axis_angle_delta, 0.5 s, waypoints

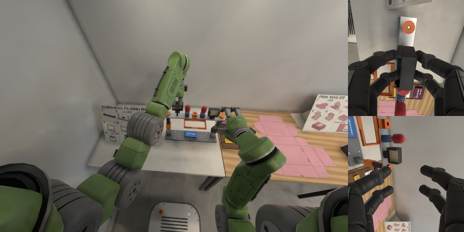R 457 -197 1250, 87 -1 -50, 50 2 87, 45, tips 18 -31 147, 18 31 147, -18 31 147, -18 -30 147. L 618 23 1157, 2 2 -100, 100 7 2, 24, tips 18 20 146, 18 -20 146, -18 -14 144, -18 17 145. Base. Camera 110 5 1668, 63 4 -77, 7 -100 0

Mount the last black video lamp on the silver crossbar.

right position: 0.1 0.0 0.0; gripper: 4.5; thumb: 0.0 0.1 0.0; index: 0.0 0.0 0.0; middle: 0.0 0.0 0.0; ring: 0.0 0.0 0.0
left position: 0.2 0.1 -1.0; rotation: -0.45 0.09 -0.89 0.6; gripper: 1.0; thumb: 0.0 -2.4 -1.1; index: 0.0 3.6 -1.9; middle: 0.0 2.6 -1.3; ring: 0.0 -3.0 -1.5
base: 0.0 0.0 0.0
